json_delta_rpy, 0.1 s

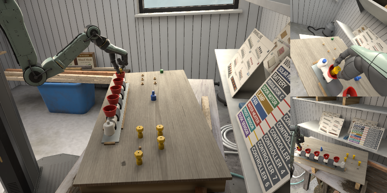R 522 123 852, 2 1 -100, 98 19 2, 0, tips 5 42 149, 34 69 150, 8 54 84, -13 50 75. Base. Camera 396 -1098 1264, 19 88 -44, 97 -24 -7

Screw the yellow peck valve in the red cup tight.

{"arm": {"position": {"x": 0.0, "y": 0.2, "z": -0.7}, "thumb": {"thumb_x": 1.8, "thumb_y": -0.8, "thumb_z": 0.3}, "index": {"index_x": -1.5, "index_y": 0.7, "index_z": 0.1}}}
